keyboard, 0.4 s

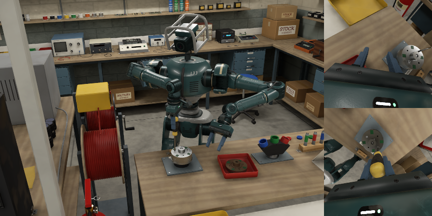R 41 715 1355, 0 100 0, -39 0 -92, 29. L 228 807 1291, -45 70 -55, -77 0 63, 52. Base. Camera 962, -1 42 91, 100 3 0

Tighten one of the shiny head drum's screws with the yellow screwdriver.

R> r5 q3 x29
